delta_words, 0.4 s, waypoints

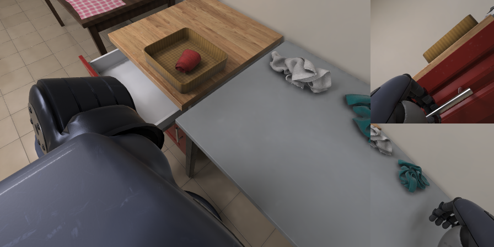R 568 354 -80, 10 98 15, 56 -17 81, 59, tips 15 10 125, 21 84 126, 4 84 126, -12 85 122, -27 87 109. L -363 648 455, 52 67 53, -48 74 -47, 5, tips 14 -36 124, 18 -56 126, 3 -57 125, -13 -59 122, -27 -52 109. Base. Head 50 60. Camera 1337, 0 87 50, 100 0 0

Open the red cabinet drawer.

R right 0 open 1t500500500i500499500m500500500r500500500 L left 8 up 1 near 4 tipaway 0 close 5t504466483i502520491m501510496r501504499l500499500 B500500500
